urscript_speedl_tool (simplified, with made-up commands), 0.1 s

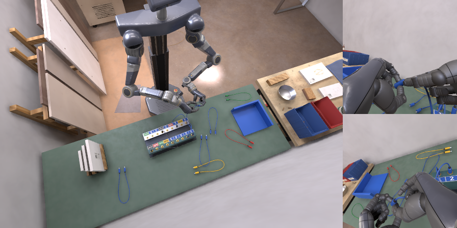R 201 1064 458, 82 43 37, 34 14 -93, 14, tips 15 26 124, 15 68 125, 6 43 74, -10 40 66, -21 39 60. L 231 1090 461, 5 40 -92, -81 55 20, 0, tips 17 -35 106, 19 -56 107, 6 -45 63, -10 -43 56, -22 -42 50. Base. Camera 2131, 1 94 35, 100 -1 0

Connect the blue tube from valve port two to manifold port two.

right: speedl(in_tool([-0.004, 0.003, 0.024, 0.00, 0.00, 0.00]), a=5)
right: rq_move(217)
right: set_thumb([0.000, 0.000, 0.000])
right: set_index([0.000, 0.000, 0.000])
right: set_middle([0.000, 0.000, 0.000])
right: set_ring([0.000, 0.000, 0.000])
right: set_little([0.000, 0.000, 0.000])
left: speedl(in_tool([0.000, 0.000, 0.000, 0.00, 0.00, 0.00]), a=5)
left: rq_move(255)
left: set_thumb([0.000, 0.000, 0.000])
left: set_index([0.000, 0.000, 0.000])
left: set_middle([0.000, 0.000, 0.000])
left: set_ring([0.000, 0.000, 0.000])
left: set_little([0.000, 0.000, 0.000])
set_base([0.000, 0.000, 0.00])
